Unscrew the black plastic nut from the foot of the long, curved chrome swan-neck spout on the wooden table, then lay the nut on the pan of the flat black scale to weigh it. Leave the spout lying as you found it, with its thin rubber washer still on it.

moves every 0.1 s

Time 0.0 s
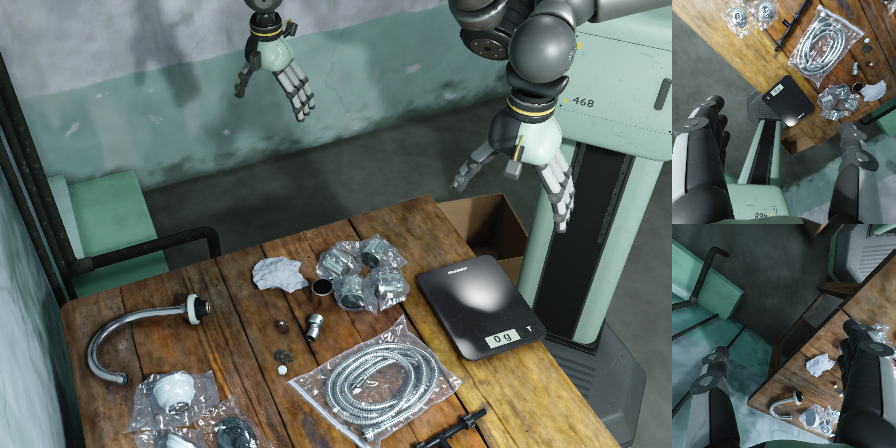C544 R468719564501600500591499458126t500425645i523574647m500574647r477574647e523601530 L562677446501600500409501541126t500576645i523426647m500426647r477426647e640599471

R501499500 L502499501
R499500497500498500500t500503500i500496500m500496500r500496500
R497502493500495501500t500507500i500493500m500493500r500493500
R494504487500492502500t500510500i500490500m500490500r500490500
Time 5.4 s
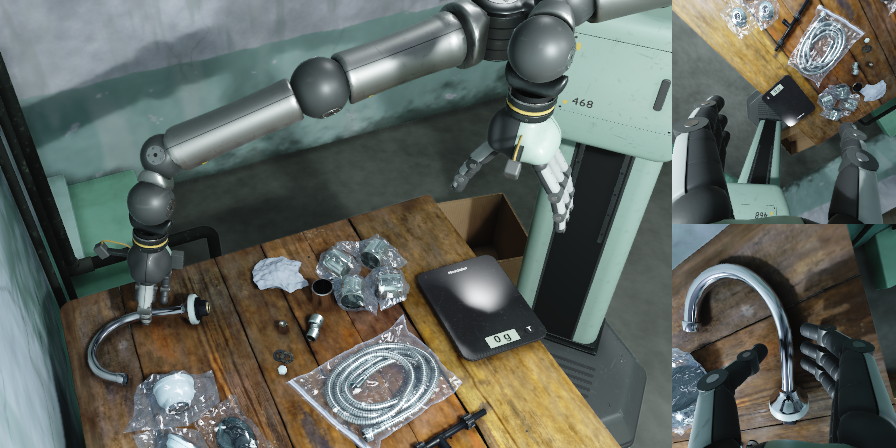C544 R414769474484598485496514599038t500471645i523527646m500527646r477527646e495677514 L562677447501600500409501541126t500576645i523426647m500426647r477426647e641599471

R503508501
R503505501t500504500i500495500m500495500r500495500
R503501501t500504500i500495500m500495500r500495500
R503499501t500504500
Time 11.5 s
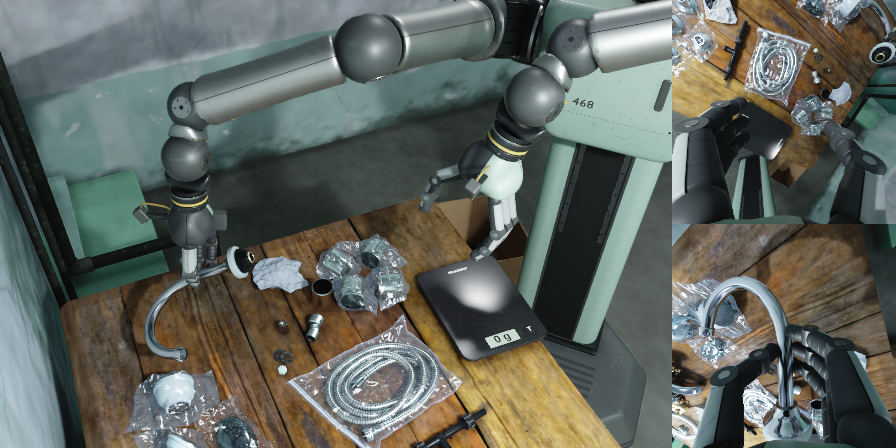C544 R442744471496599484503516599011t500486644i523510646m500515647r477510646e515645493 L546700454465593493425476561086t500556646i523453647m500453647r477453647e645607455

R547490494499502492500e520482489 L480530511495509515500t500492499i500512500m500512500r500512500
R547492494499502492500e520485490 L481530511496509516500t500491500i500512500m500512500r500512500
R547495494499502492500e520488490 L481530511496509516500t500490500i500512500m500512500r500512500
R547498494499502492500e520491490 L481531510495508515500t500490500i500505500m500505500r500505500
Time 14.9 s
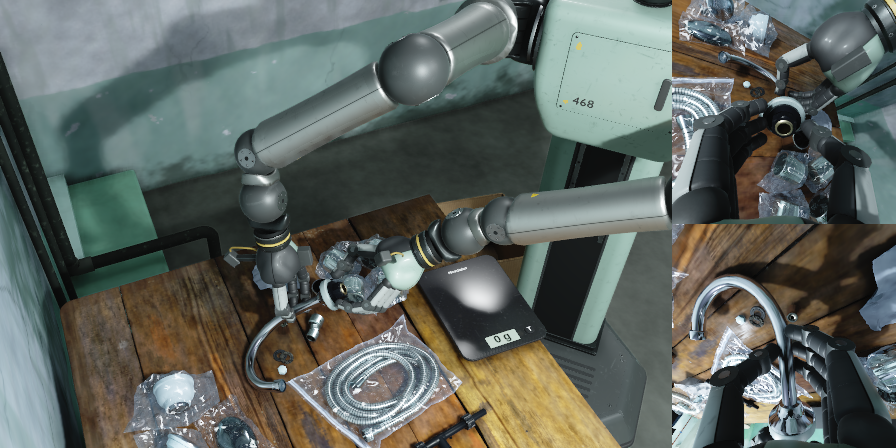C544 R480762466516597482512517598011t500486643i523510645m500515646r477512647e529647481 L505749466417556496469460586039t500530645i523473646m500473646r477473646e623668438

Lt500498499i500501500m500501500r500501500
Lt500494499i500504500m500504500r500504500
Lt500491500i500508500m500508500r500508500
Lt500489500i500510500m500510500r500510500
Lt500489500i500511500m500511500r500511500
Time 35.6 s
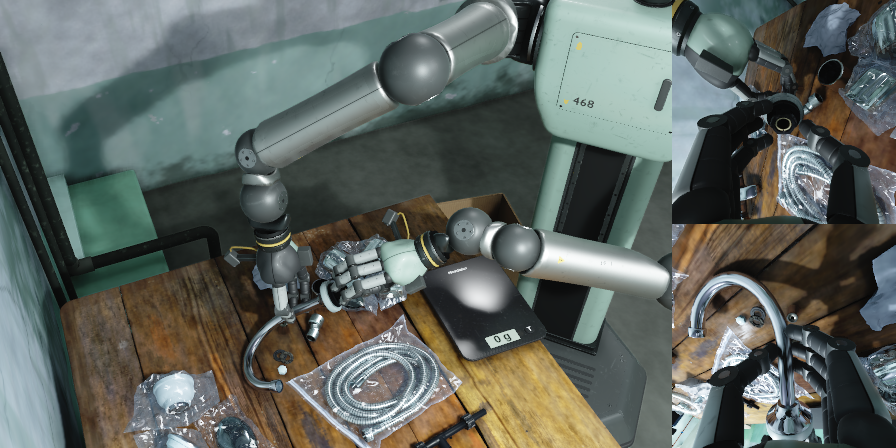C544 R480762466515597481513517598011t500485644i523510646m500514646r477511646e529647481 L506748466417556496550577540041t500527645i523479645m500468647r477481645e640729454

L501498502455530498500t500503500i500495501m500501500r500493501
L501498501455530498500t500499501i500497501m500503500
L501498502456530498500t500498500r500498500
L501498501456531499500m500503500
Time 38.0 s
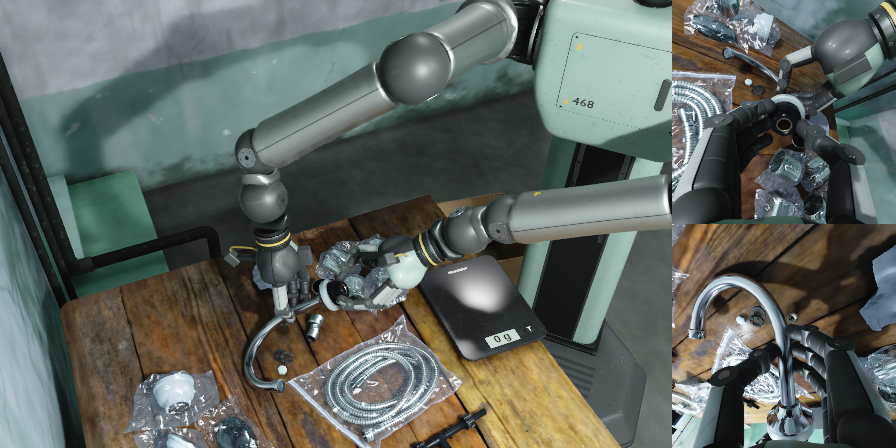C544 R480762466516597481512517598011t500485644i523510646m500514646r477511646e529647481 L506748466417556496466456583024t500522645i523483647m500480648r477482646e624667437

L500498503503498500500t500495500i500506499m500500499r500504500
L500498503505496501500t500502499i500505499r500505500
L500498502511493501500t500494498m500508498r500501500
L500498501520488501500t500485495i500506498m500514497r500506498
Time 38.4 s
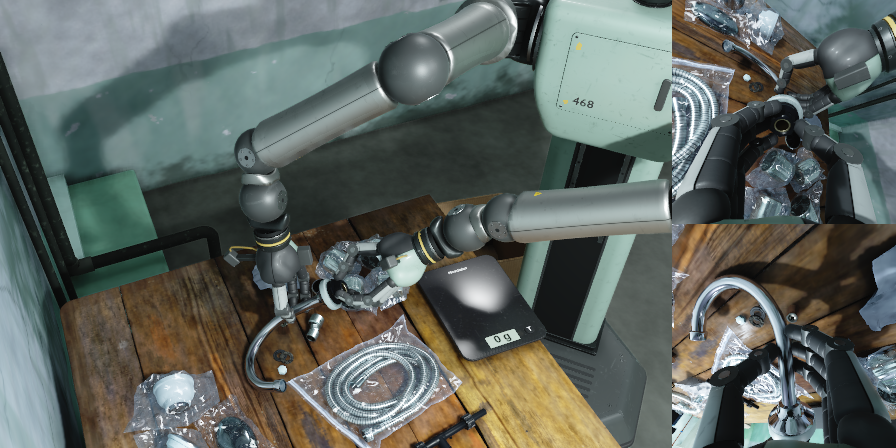C544 R480762466516597481512517598011t500485644i523510646m500514646r477511646e529647481 L505748467417556496459446573024t500520645i523489646m500478647r477487646e624669437

L501498499531480501500t500476490i500510496m500518495r500510496
L501498498539473501500t500475488i500511495m500521493r500511495
L501499498543471502500t500477489m500523492
L501499498543471502500i500504499m500527491r500503499
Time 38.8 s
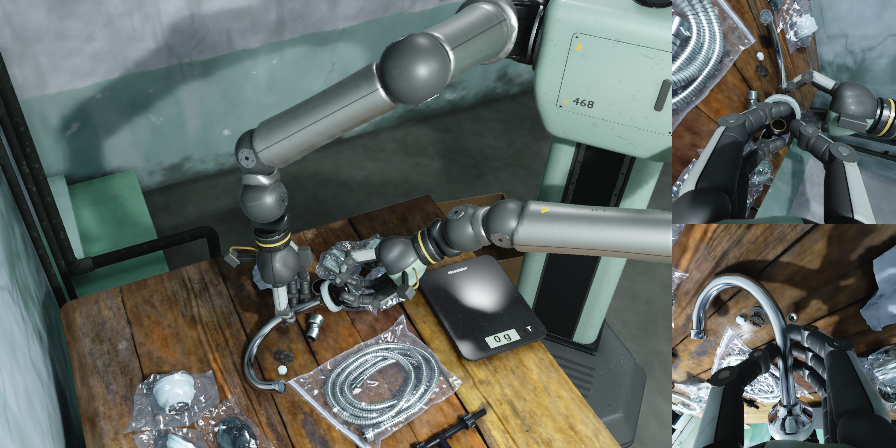C544 R480762466516597481512517598011t500485644i523510646m500514646r477511646e529647481 L505747466418557496444420521022t500514644i523498642m500475648r477497642e630684434

L502499498543471502500t500481490i500499501m500528490r500501500
L502499498544470502500t500483492i500500501m500526492
L502500498543470502500
L502500499544470503500i500501499m500524492r500499500
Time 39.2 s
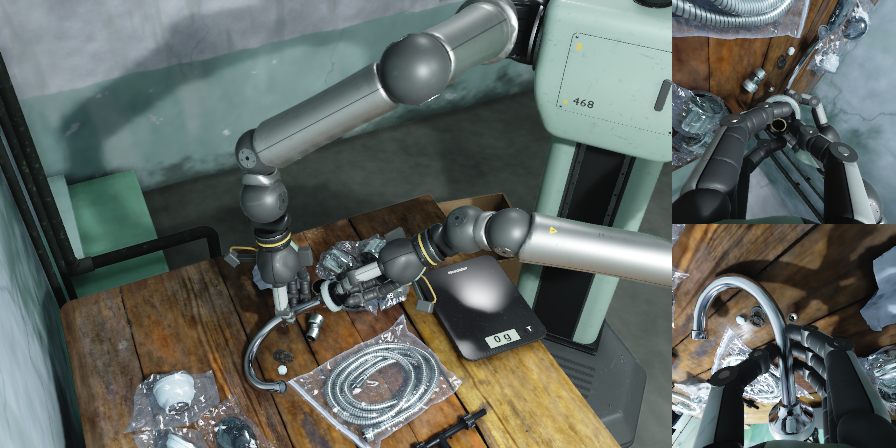C544 R480762466515597481512517598011t500485644i523510646m500514646r477512646e529647481 L505747465418557496454431445022t500514644i523499642m500475648r477498642e635702436

L503501499544470503500t500484493m500523493
L503501499543470502500t500485493i500499501m500524493r500499501
L502501499542471502500m500526492
L502501500542470502500
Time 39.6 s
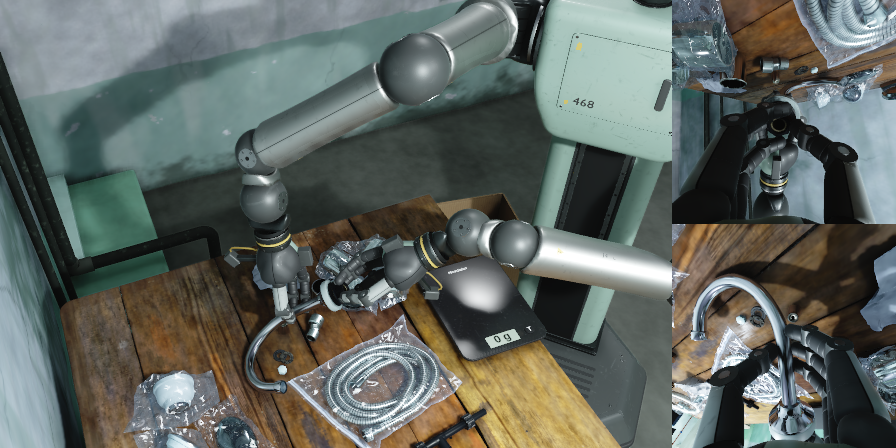C544 R480762466515597481512517598011t500485644i523510646m500514646r477511646e529647481 L506748465417556497498492400022t500515644i523499643m500475648r477497643e639719445

L503501500543469501500t500484493i500501500m500523493e504531528
L503501500542470502500i500501499
L503501500543470502500e501526532
L502501501543470501500t500485493i500499500
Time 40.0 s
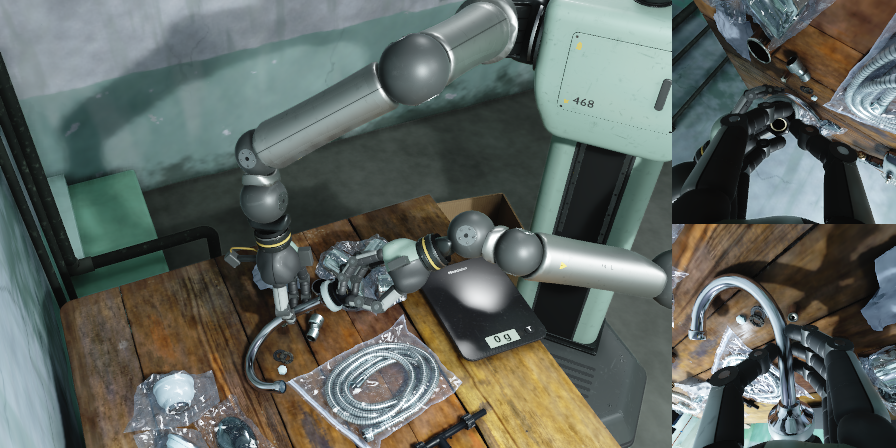C544 R481762465516597481512517598011t500485644i523510646m500514646r477511646e529647481 L507748465417556497539554425022t500515644i523500642m500475648r477497643e641733459

L502501502543470501500t500486494i500498501
Ri500496498r500485492 L502502502543469501500m500522494e497516531
L502500502542470500500t500487495r500499501e498505512
L502499501542470500500t500486494e498499501
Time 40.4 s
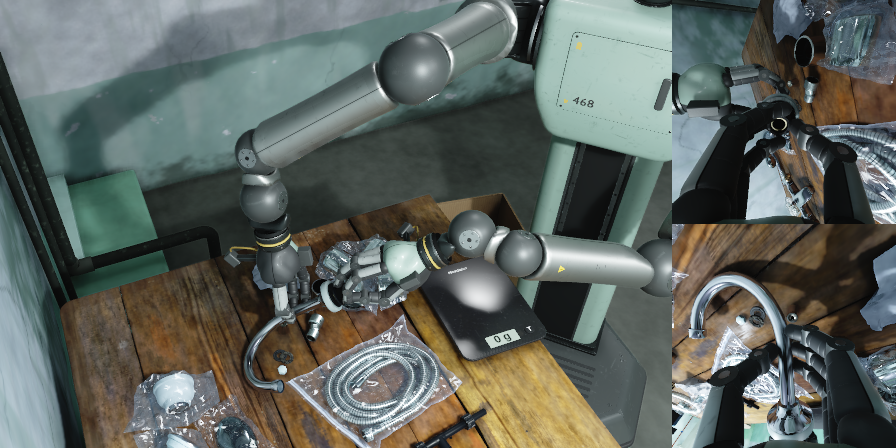C544 R480762466516597481512517598011t500485644i523510646m500514646r477511646e529647481 L507749466417556497556583496023t500515645i523499643m500475648r477496643e640740471

L501499501543470501500e498498497
L501499502543470501500t500487494e498498497
L501498503543470501500e497497498
L500498502542472501500t500488495i500498501m500521494e497497498
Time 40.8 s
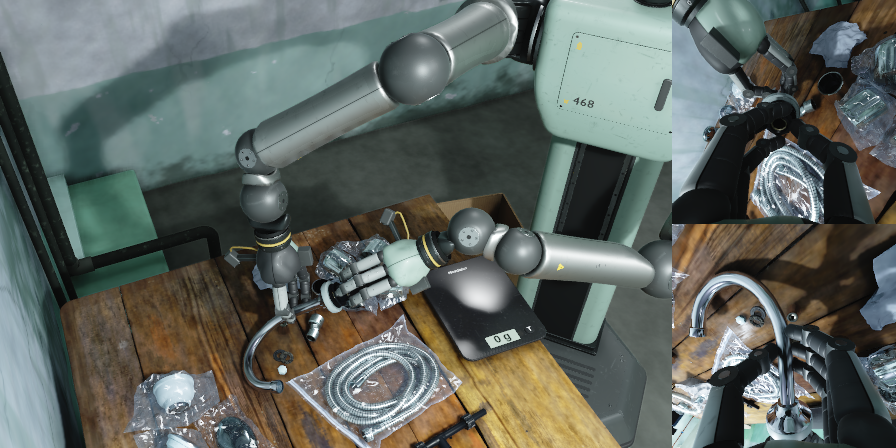C544 R480762466515597481513517598011t500485644i523510646m500514646r477511646e529647481 L507748467417556496538562568022t500515645i523499643m500475648r477496644e640740470

L501498501534477501500e497499501
L501498501522485500500e497500503
L501498501512492500500t500489495m500523493r500499500
hold
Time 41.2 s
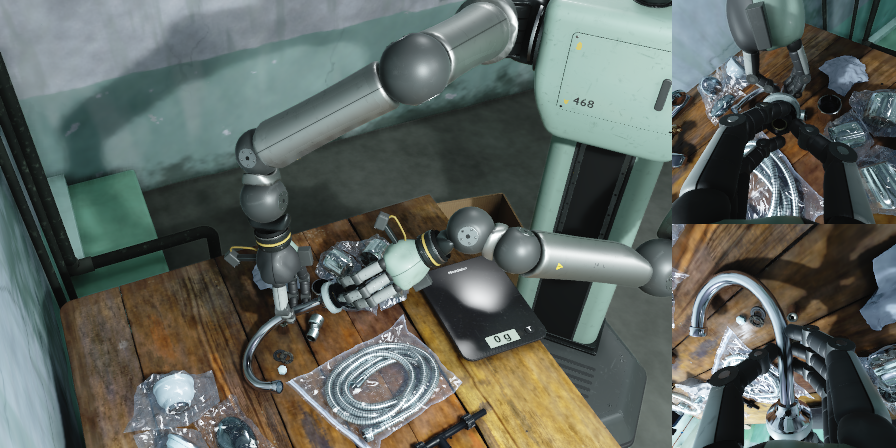C544 R480762466515597481513517598011t500485644i523510646m500514646r477511646e529647481 L507748467417556496522539590022t500515645i523498643m500475648r477496643e639740471

Lm500522493
hold
Lt500491496m500518495
L501498499501500500500t500497499i500499500m500506499e499496494
L501497497501499500500t500501500m500499500e499495491
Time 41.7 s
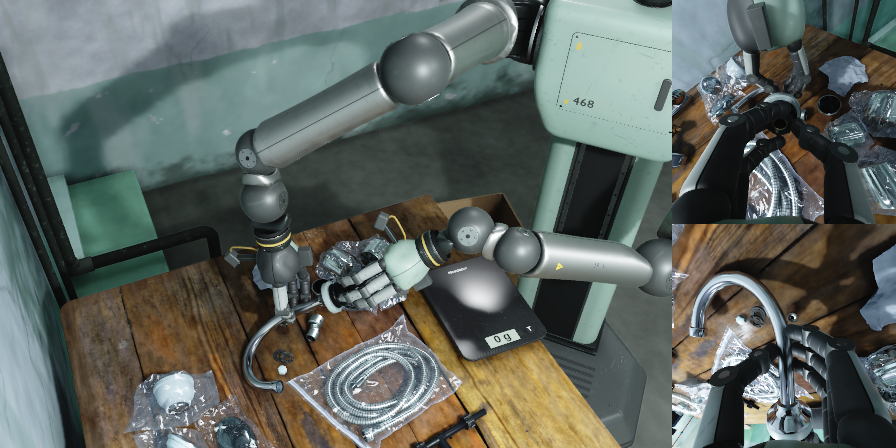C544 R480762466515597481512517598011t500485644i523510646m500514646r477511646e529647481 L506748467417556496522538590023t500516645i523498643m500476649r477496643e639739471

L501497497499500500500
L501498499497502500500i500498500m500499500r500498500
L501498500492506500500t500500499
L501498500485510500500t500503499i500496500m500497499r500496500
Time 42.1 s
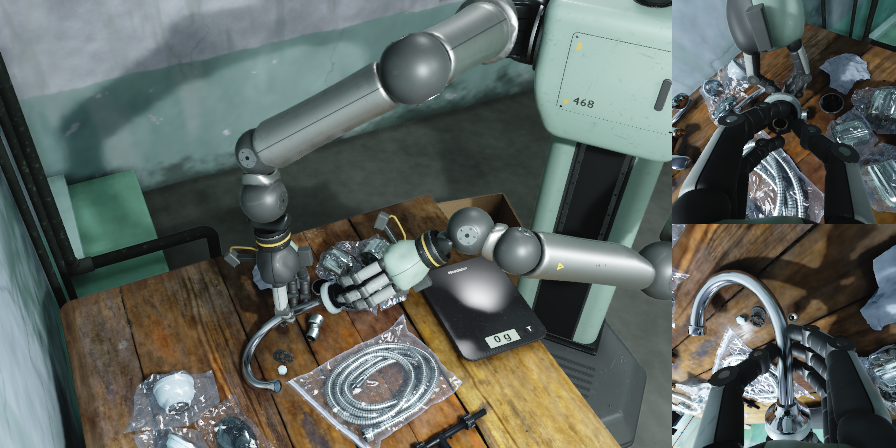C544 R480762466515597481513517598011t500485644i523511646m500514646r477511646e529647481 L506748466417556496526544586027t500518645i523497643m500474649r477495643e639738468

L501498500473518499500t500507500i500487502m500495499r500487502
L501498500461526499500t500511500i500479503m500494499r500479503
L501498500456530499500t500513500i500480503m500495499
L501498501457530498500t500508500m500498499e497465463
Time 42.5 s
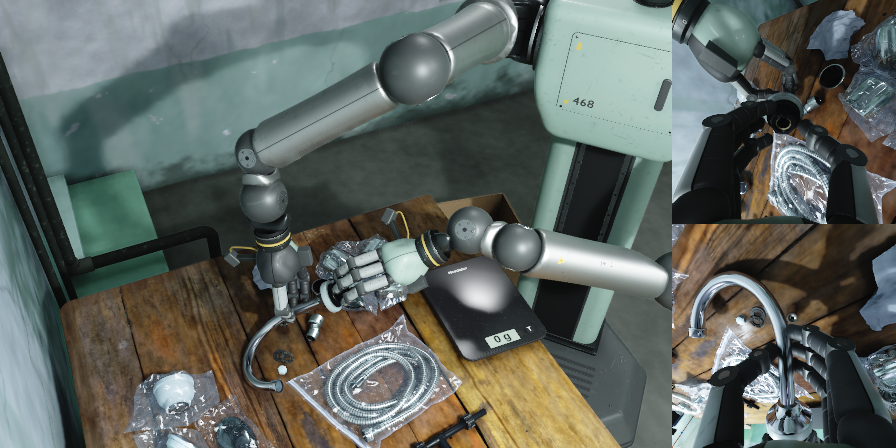C544 R480762466515597481513517598011t500485644i523510646m500514646r477511646e529647481 L506748466417556496550577540041t500527645i523479645m500469648r477478646e640729454

L501498502456531498500t500502500i500494501m500501499r500495501
L501498501456530498500
L501498502456530499500t500498500m500503500
L501498501456530499500m500503500
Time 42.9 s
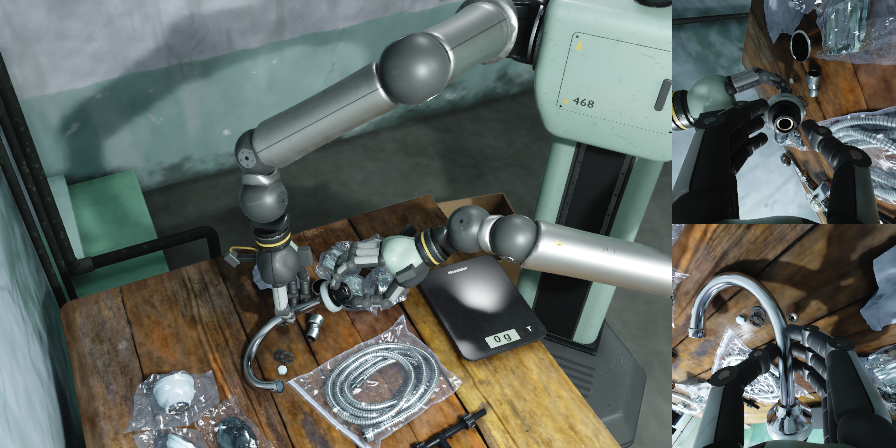C544 R480762466516597481512517598011t500485644i523510646m500514646r477511646e529647481 L506747466417556496553575460043t500530645i523474646m500469647r477473647e639713441

L501499501456530498500m500503500e490458482
L501499502455530498500
L501499502456530498500
L501499502456530498500m500501500
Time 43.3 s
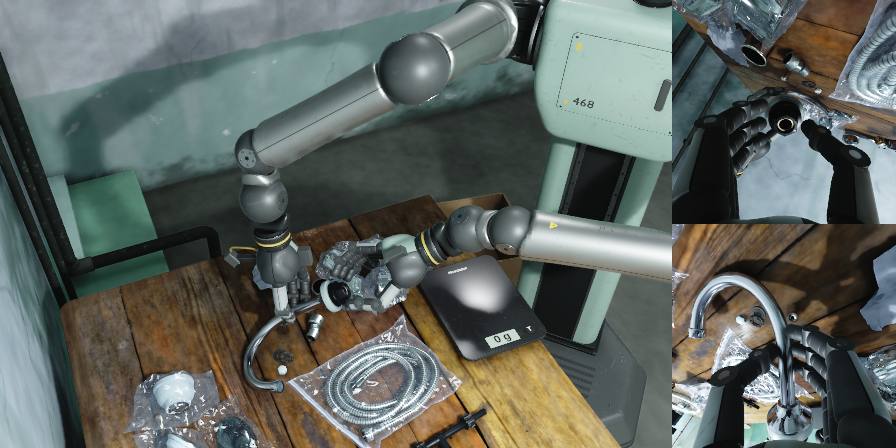C544 R480762466516597481512517598011t500485644i523510646m500514646r477511646e529647481 L506748466417556496522525406040t500529645i523474646m500472647r477473647e634695434

L501498501457530499500e486458498
L501498501457529499500
L502499501456529499500
L502500502455530498500
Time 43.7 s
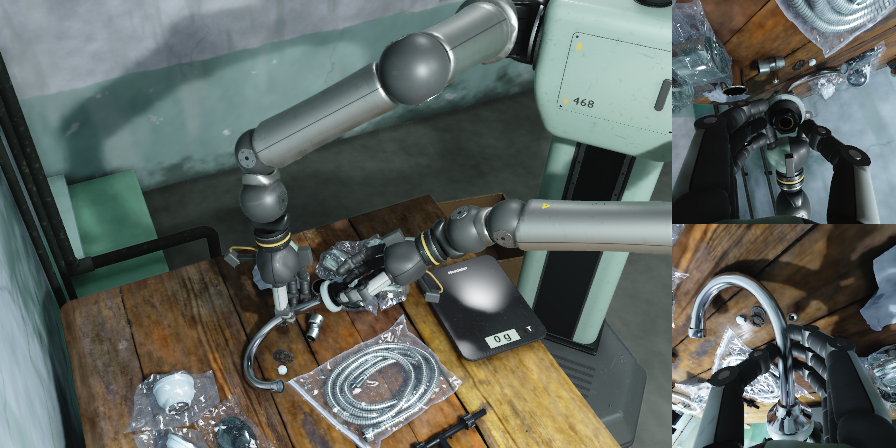C544 R480762466516597481512517598011t500485644i523510646m500514646r477511646e529647481 L507748466417556496483468407039t500529645i523474646m500473647r477473647e628677434

L501499501455530498500
L501498500456529499500e490479508
L501499500456530499500e496495503
L501500500456530498500e500503500
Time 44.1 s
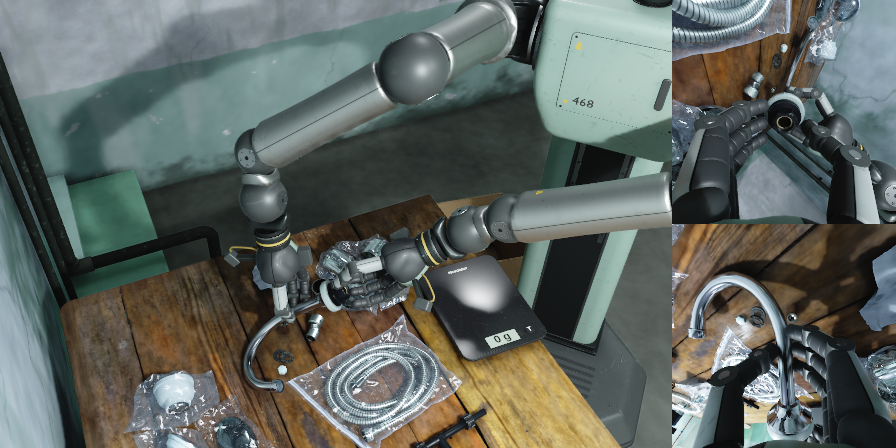C544 R480762466516597481512517598011t500485644i523510646m500514646r477511646e529647481 L507748466417556496449422463039t500529645i523474646m500473647r477473647e624666437

L501499500456529499500e498504500
L501499500456529499500e498501501
L501499501455530499500e499503500
L500499501456529499500t500498500i500501500m500502500r500502500e498502501
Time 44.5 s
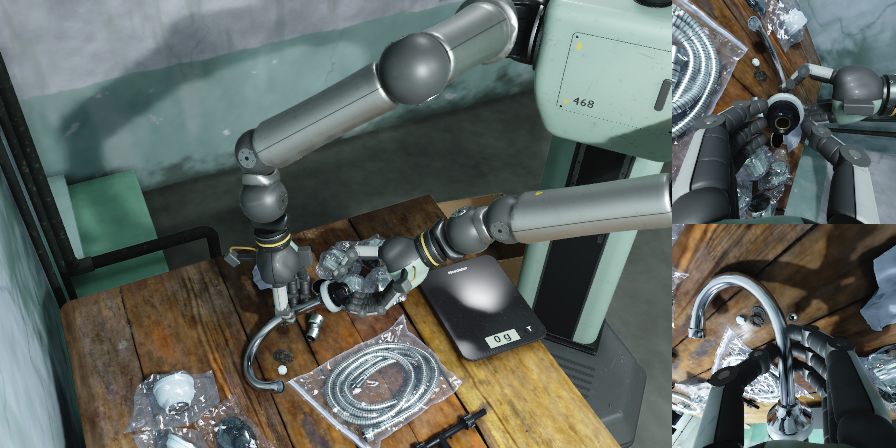C544 R480762466516597481512517598011t500485644i523510646m500514646r477511646e529647481 L506748466417556496450430551039t500529645i523474646m500473647r477473647e624666437

L501499500465523499500t500494500i500505500m500505500r500505500e498501501
L501499500478515499500t500491500i500508500m500509500r500508500e498501501
L501499501489507500500t500489500i500511500m500511500r500511500
L500497503498501500500t500488500i500511500m500512500r500512500
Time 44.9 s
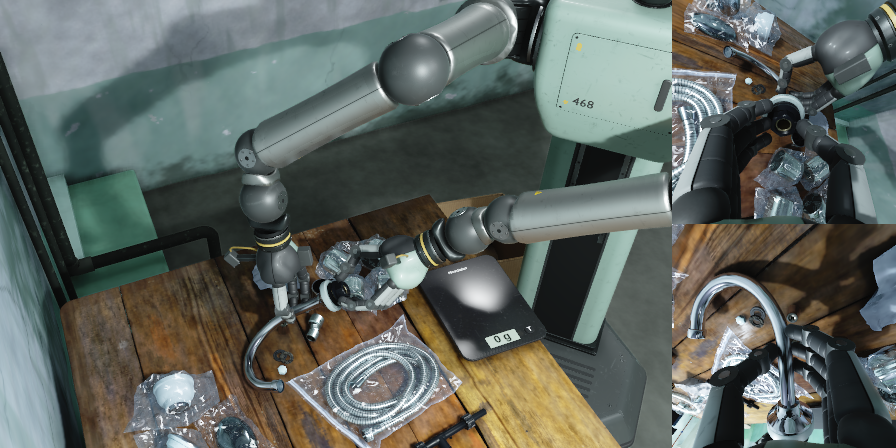C544 R480762466516597481512517598011t500485644i523510646m500514646r477511646e529647481 L506748466417556496466456583026t500522645i523480646m500479647r477480647e624666438

L500497504502499500500t500496498i500500499m500502499r500501499
L500498503505497500500t500488494i500502498m500508496r500502498
L500498501512492501500t500480489i500505496m500514493r500505496
L501498500519487501500t500479490i500508497m500517494r500507497
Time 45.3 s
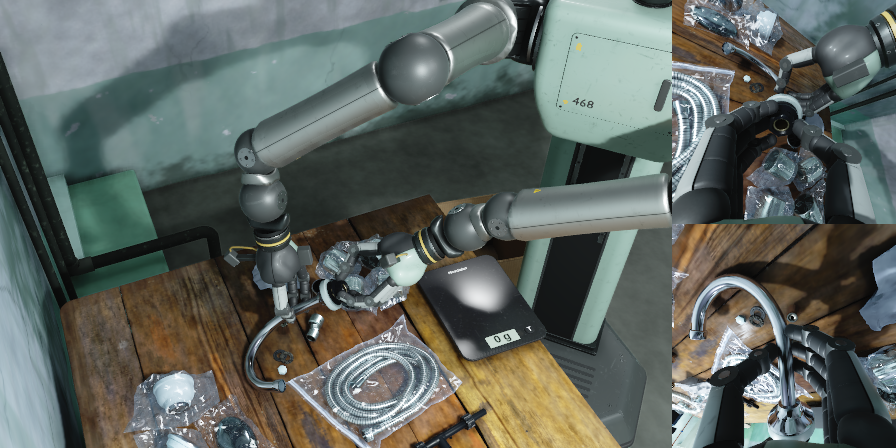C544 R480762466516597481512517598011t500485644i523510646m500514646r477511646e529647481 L506748466418556496461449576023t500517644i523486645m500477647r477486645e624668437

L501498500530480501500t500480490i500508497m500521493r500508497
L501498499539474502500t500482492i500505499m500523493
L502498498543471502500
Ri500497499 L502498498543471502500i500502500m500525492r500502500
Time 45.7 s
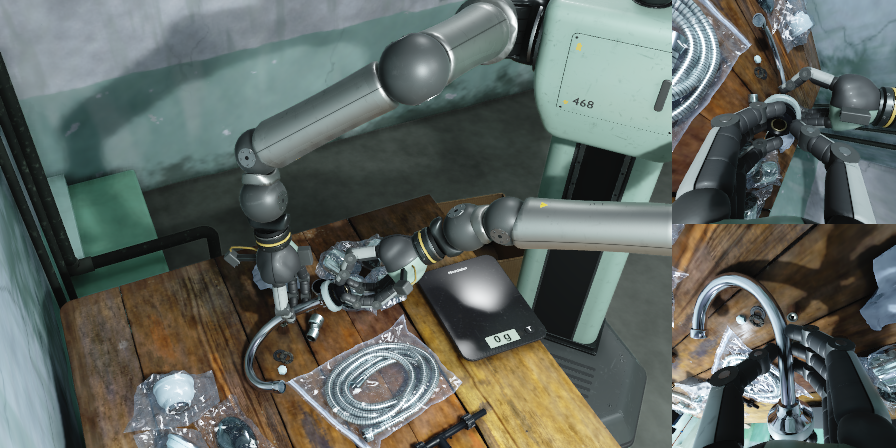C544 R480762466516597481512517598011t500485644i523510646m500514646r477511646e529647481 L506747466418557496445423531022t500515643i523493642m500475647r477493642e630682434

L502499498543471503500
L502499498544471503500t500482492i500503499m500526491
L502499498542472502500
L502500499542471502500
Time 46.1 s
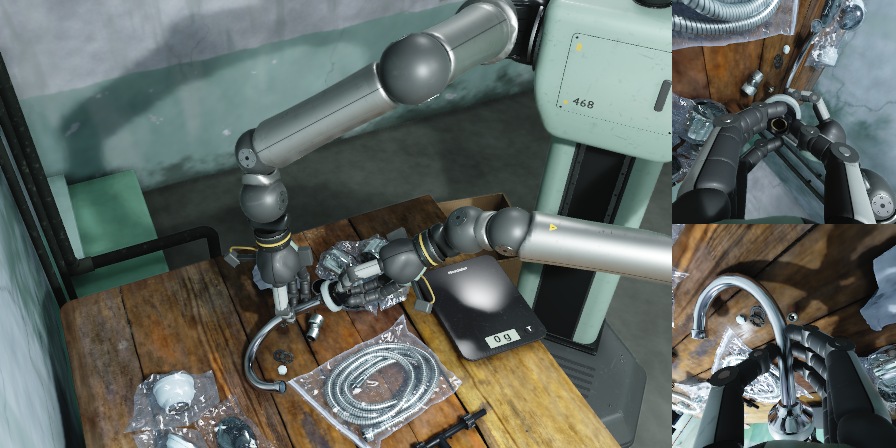C544 R480762466516597481512517598011t500485644i523510646m500514646r477511646e529647481 L506747465418557497454430446022t500515644i523494642m500475647r477494642e635701436

L503500499543470502500t500481491m500527491r500502499
L503500499542471502500
L503500499543470502500
L504500500543470502500e506533523
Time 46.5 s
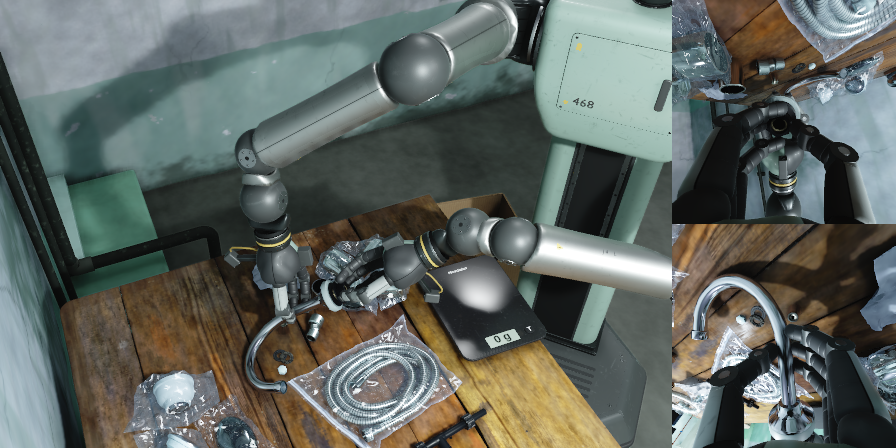C544 R480762466516597481512517598011t500485644i523510646m500514646r477512646e529647481 L506748465418556497491482402022t500515644i523494642m500475647r477496642e639718444

L504501500543470502500e505532527
L504500500543470502500e503530529
L504500501542470501500e502526529
L504500501541470501500
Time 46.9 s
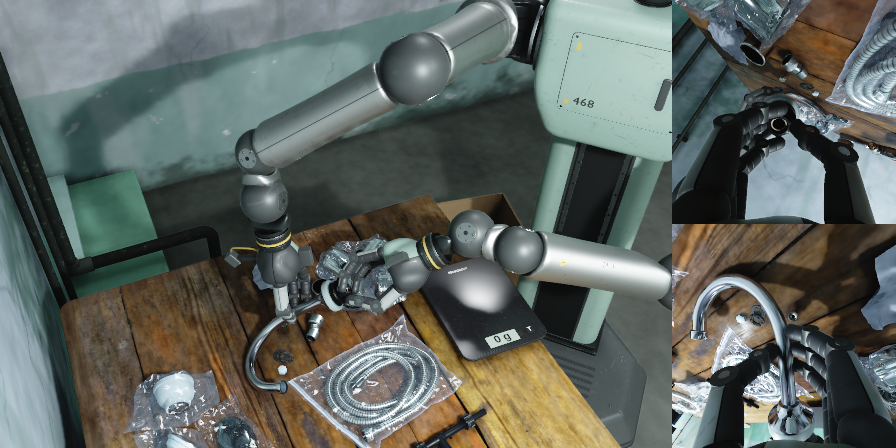C544 R481762465516597481512517598011t500485644i523510646m500514646r477511646e529647481 L507748465417556497529538412022t500515644i523494642m500475647r477496642e641731456

L503500502542470501500
L503500502542471501500e497522539
L504499502542470501500e498512524
L503499502542470501500e499502507
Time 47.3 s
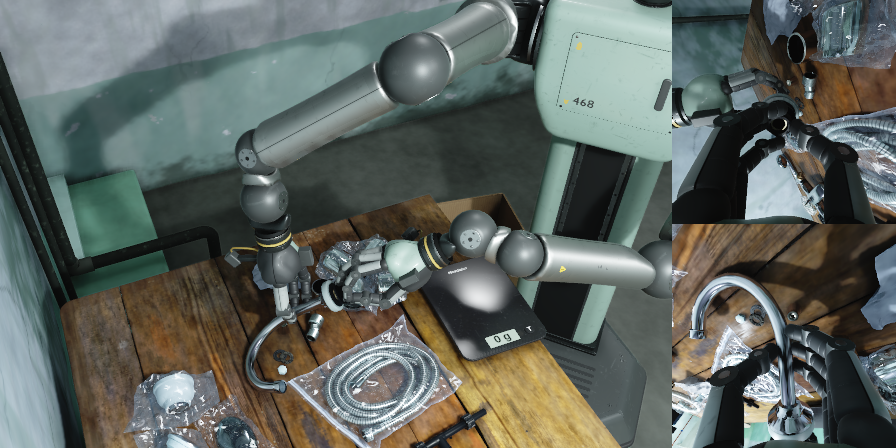C544 R481762466516597481512517598011t500485644i523510646m500514646r477511646e529647481 L507748466417556497555581482022t500515644i523494642m500475647r477496642e640740471

L503498502543470501500e499498499
L503498502543470501500e498498497
L502496503542471501500t500482491i500502499m500529490e497499499
L501496503540473501500e497500503
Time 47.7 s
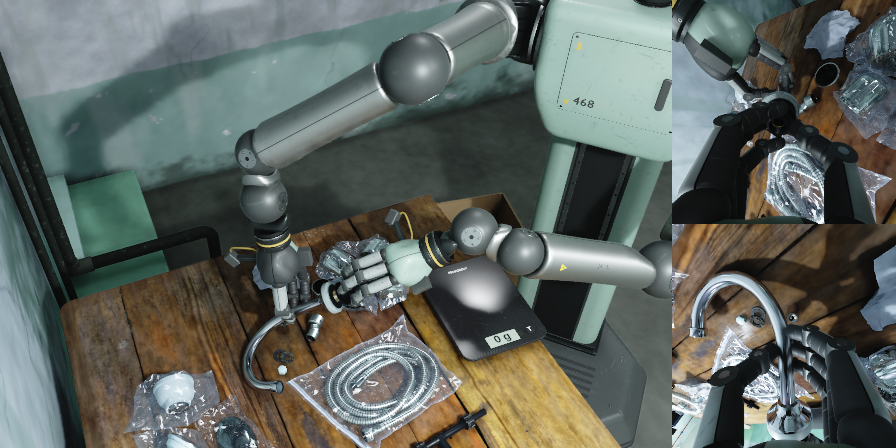C544 R480762466515597481512517598011t500485644i523510646m500514646r477511646e529647481 L508748466417556496544569557022t500514644i523495642m500474648r477496642e641740471

L501497502533477501500e497499501
L501498501522485501500e498498497
L501498500511492501500
hold
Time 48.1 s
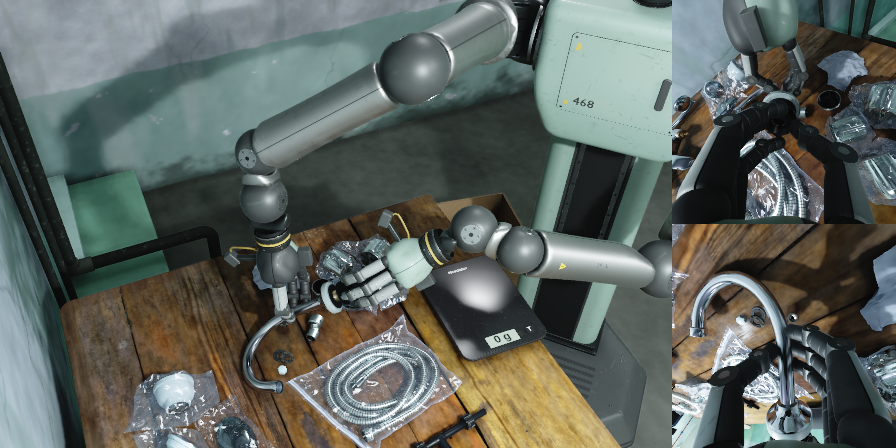C544 R480762466515597481512517598011t500485644i523510646m500514646r477511646e529647481 L508747467417556496525543587022t500514644i523495642m500475648r477496642e640740471

hold
Le499496496
L501498501e500491484
Le500485472
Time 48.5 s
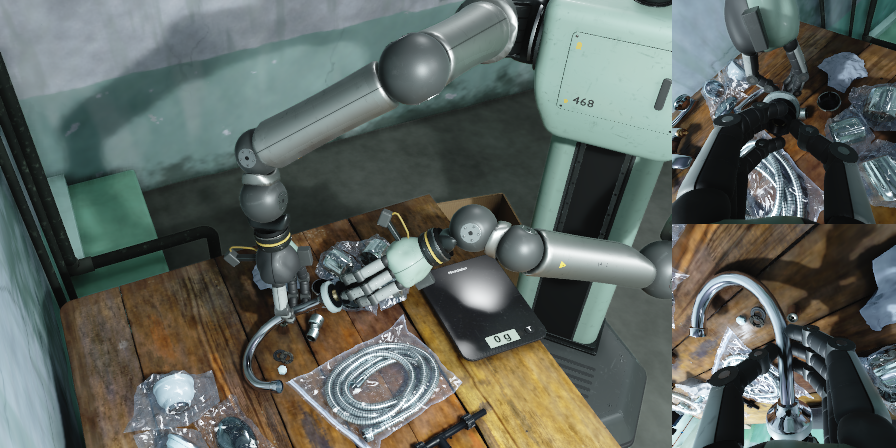C544 R480762466515597481513517598011t500485644i523510646m500514646r477511646e529647481 L508747467417556496525543587022t500514644i523495642m500475648r477496642e641739468

L501499500e500482468
Lt500483493i500502500m500530489e499479468
Le499476470
L501498501e498474471
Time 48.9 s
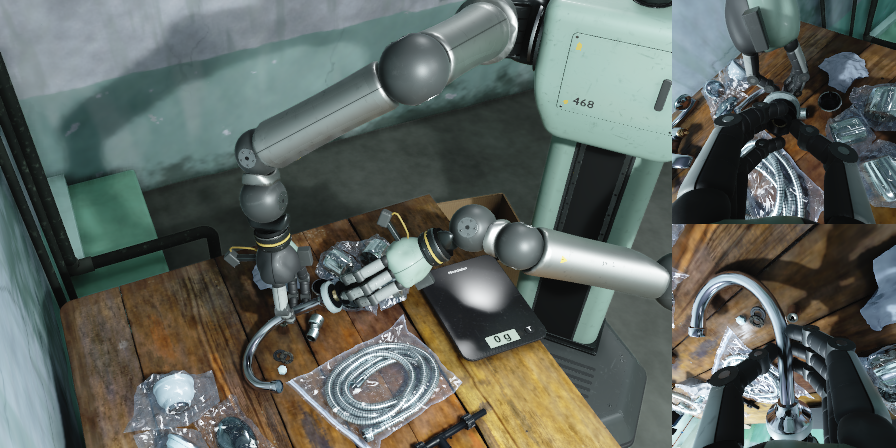C544 R480762466516597481513517598011t500485644i523510646m500514646r477511646e529647481 L508748467418556496525543587022t500514644i523495642m500475648r477496642e641730454

Le497472472
Lt500481492m500530489r500501501e496471475
L501498500e496469477
L501498500e495469479
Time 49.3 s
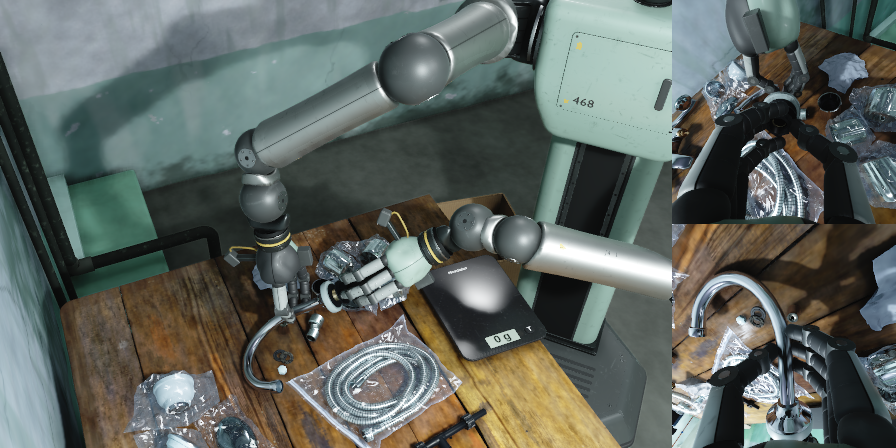C544 R480762466516597481512517598011t500485644i523510646m500514646r477511646e529647481 L508748467418557496525543587022t500514644i523495642m500475648r477496642e640717443

L504496501t500483492e498478485
L509493501e504490491
L513491501t500484493i500501500m500529489r500499500e508497493
L515489501t500485493
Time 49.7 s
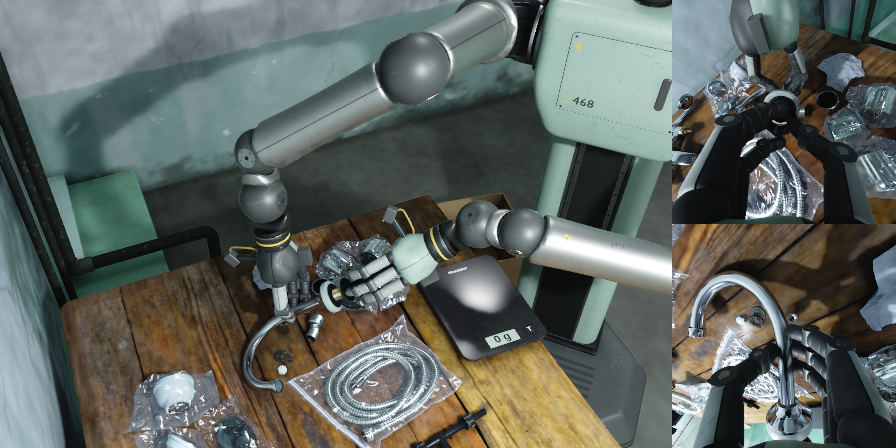C544 R480762466516597481513517598011t500485644i523511646m500514646r477511646e529647481 L510746467418557496525543587022t500514644i523495642m500475648r477497643e641711438

R502494501 L517491502499502499500
R501488501 L518494503498504496500
R501476501 L520496506497507493500
R501464500i500497500m500478489r500487494 L522499507496509490500
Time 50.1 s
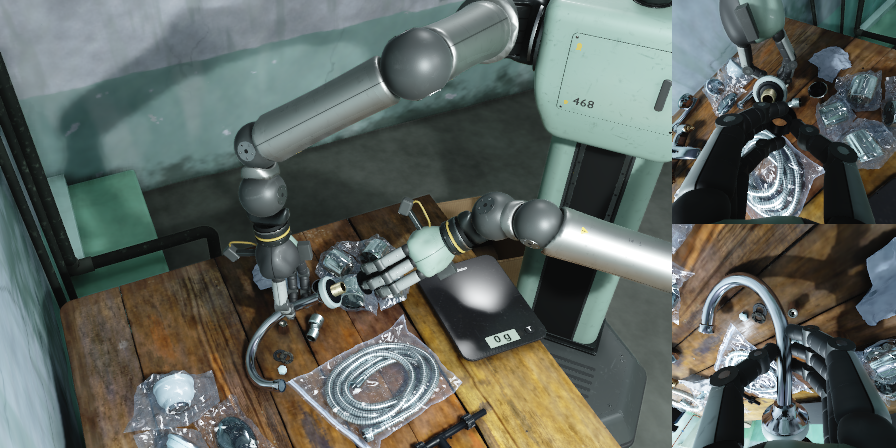C544 R480759466516597481512517598011t500485644i523511646m500514645r477510645e530644482 L517743468420560498530543585022t500515644i523495643m500475648r477496642e644710435

R496457501500500501500 L525501508495510488500e495482493
R486456503500499503500t500521491m500481491r500492497 L525501509495511488500e492479494
R472467505500499505500 L526502510495511487500
R459484507500499507500 L526503509494511486500
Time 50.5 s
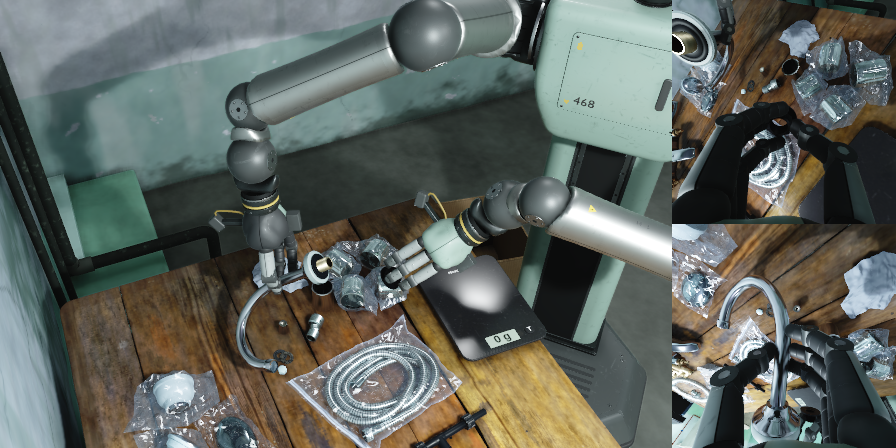C544 R473741467511598482511517598012t500483646i523510646m500512644r477507644e531635485 L530744472434575506553541574022t500515644i523495643m500475648r477496642e642702433

R453497508499498508500 L524502509494512487500t500486494e488475497
R451501508499498509500 L525502509495512487500e488473497
R452504508499498510500t500522490i500496499r500493497 L526502509495511486500e487471498
R454505507499498510500 L526502510495511487500e486469500
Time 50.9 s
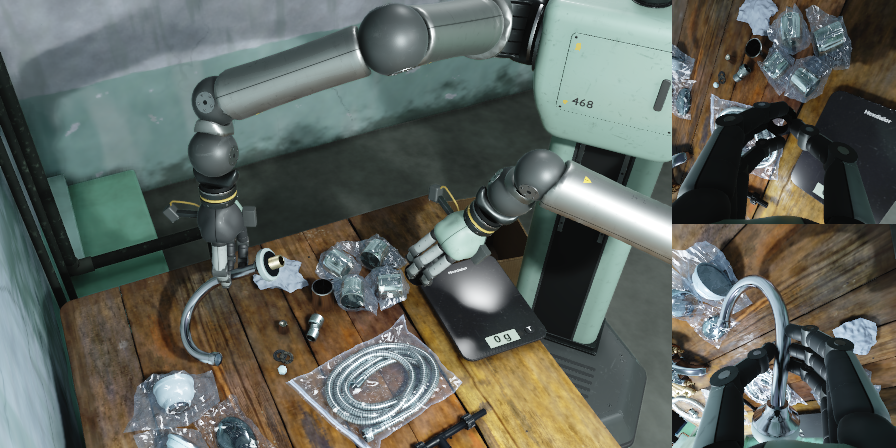C544 R451742469499598482506518598012t500483646i523510646m500512644r477507644e521640489 L541746476452587509572534560022t500515644i523496643m500475648r477496642e637691431

R454508508500499510500 L526501510494512487500e486467501
R454511508500499509500 L526502509494512487500e486468503
R455514507499498509500 L525503510495511487500e486468505
R455515507499498509500 L526503510495511487500e484470508
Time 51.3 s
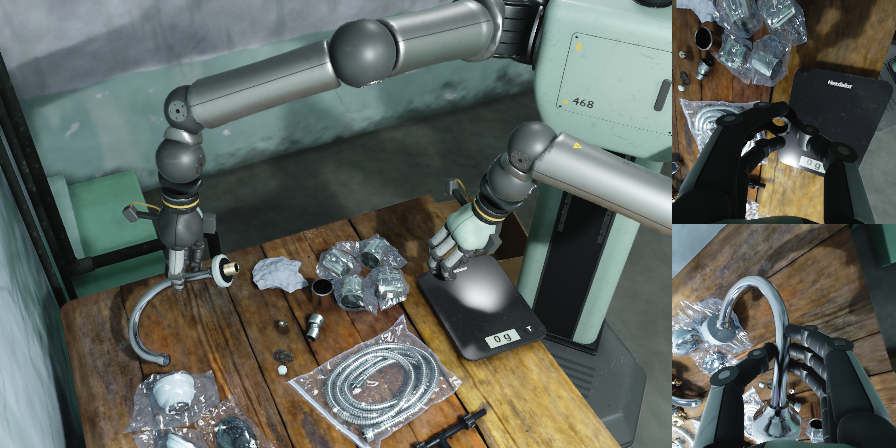C544 R433746472488598482501518598012t500483646i523510647m500512644r477507644e510650496 L551747479468595508586525546022t500515644i523496643m500475648r477496642e632676432

R461522506499499508500 L526504510494511487500e484468509
R469530506499499507500t500523489i500496498m500482492r500494498 L526507509494511487500e484467512
R481535503499499505500 L523510508495510488500e484473514
R493535501 L519514507496509490500e485481514
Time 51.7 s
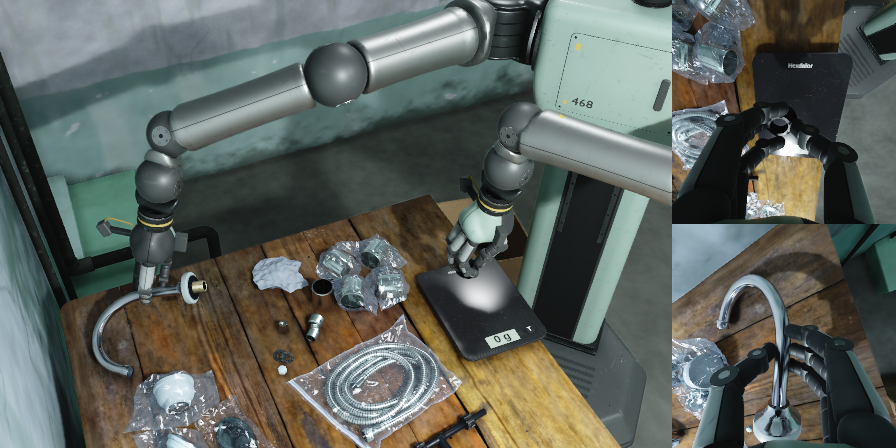C544 R415761474478596481497518598012t500483646i523510646m500512644r477508645e501665504 L563751483491600503596508527022t500515644i523496643m500475648r477496642e625663437

R501529500 L515518506497506493500e486488514
R504520500e498524504 L511522504498504495500e488498509
R504513500t500520491m500480490r500490495 L507524502499503497500e493509505
R503510500 L504524502e495514503
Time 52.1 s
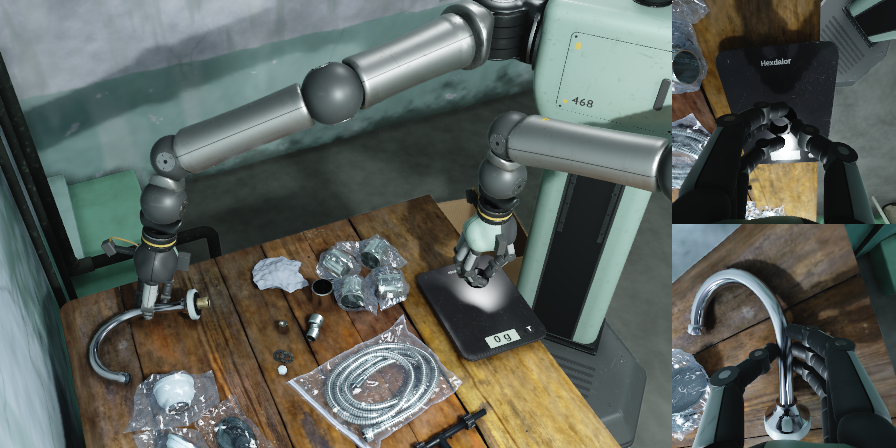C544 R414771474477595481497519598011t500485644i523511646m500514646r477511646e500674505 L568759485499600500598501520022t500515644i523496643m500475648r477496642e620662441

R503505501t500518492r500488494 L502521501
R503501502 L501515501
L501509500
L501503500
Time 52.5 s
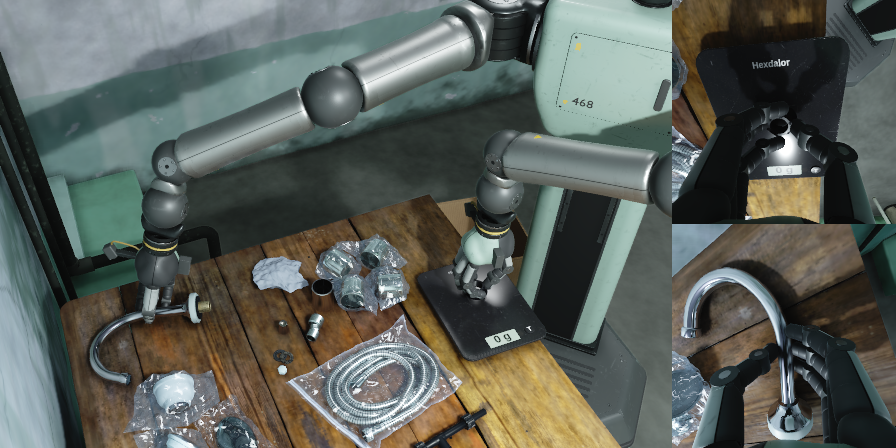C544 R414773474476595480497520598011t500486644i523511646m500515646r477512647e500675505 L568768485500600500598500520022t500515644i523496643m500475648r477496642e619666442

hold
hold
hold
Rr500486493 L501500501
L501502501
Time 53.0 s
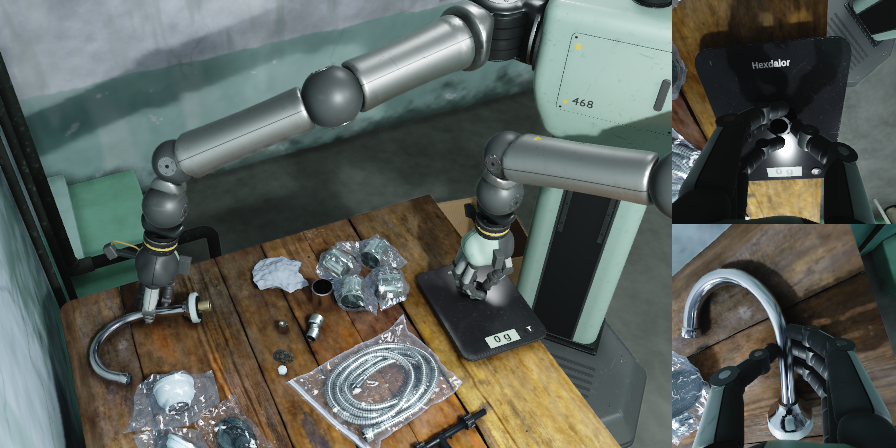C544 R414773474476595480497520598011t500486644i523511646m500515646r477512647e500675505 L568768485500600500598500520022t500515644i523496643m500475648r477496642e619666442

L501504500
L501504500
L501504501
R502497501500500500500 L501499500
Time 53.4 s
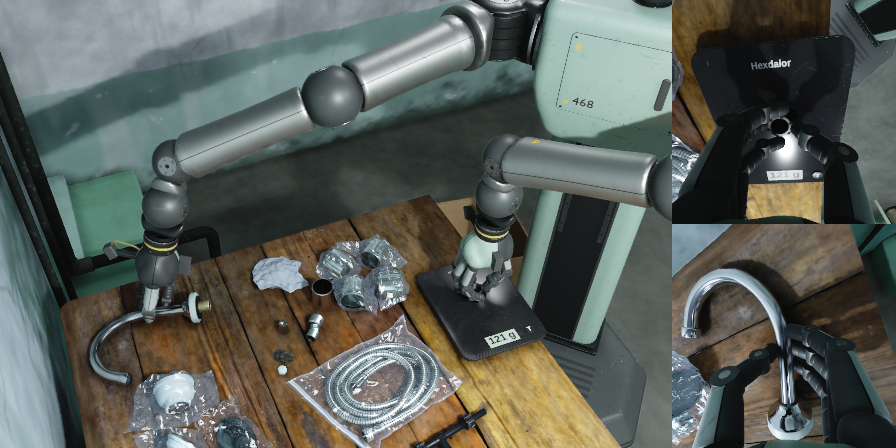C544 R414773474476595480496520598011t500486644i523511646m500515646r477512647e500675505 L568770485499600500598501520022t500516645i523496643m500476647r477496642e619667442

L502498500t500485494m500525490
Lm500528489
hold
hold
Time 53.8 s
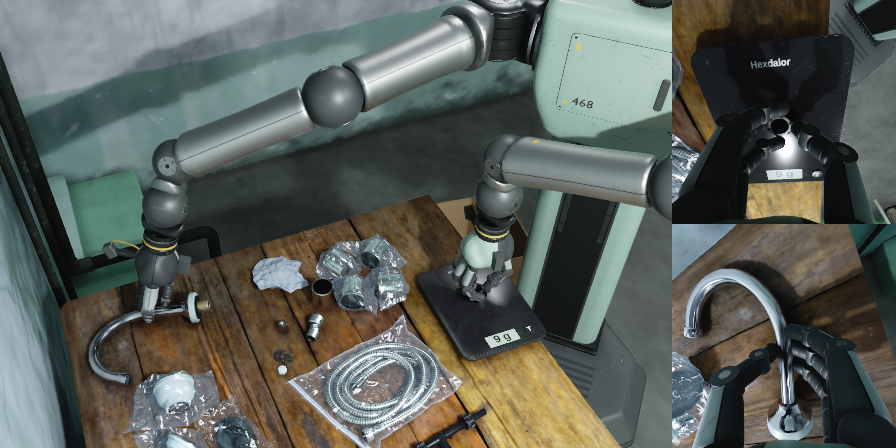C544 R414773474476595480496520598011t500486644i523511646m500515646r477512647e500675505 L568769485500600500598500520022t500516645i523496643m500476647r477496642e619667442

hold
R503497501t500511496i500497500m500485494r500491496 Lt500490497m500519494
R503496501t500503499i500499500m500496499r500498499 Lt500498499m500505499
R503496501t500499500i500501500m500501500r500501500 Lt500501500i500499500m500499500
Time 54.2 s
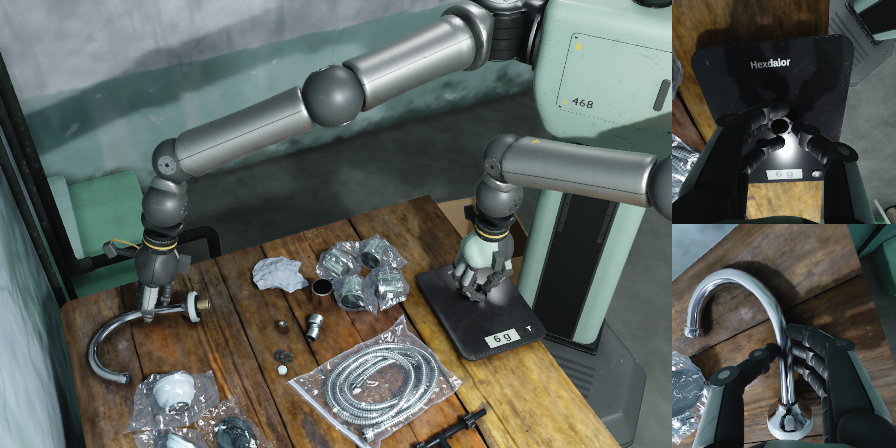C544 R414772474476595480496520598013t500485644i523511646m500516647r477513647e500674505 L568769485500600500598500520024t500517645i523496643m500475648r477496642e619667442

Lr500499500
Rt500499499m500500499r500500499 Li500498500r500498500
Rt500499500i500501500m500500499r500500499 Lt500501499i500498500m500500499r500498500
Rt500496500i500504500m500503499r500502499 Lt500504499i500495500m500497499r500495500
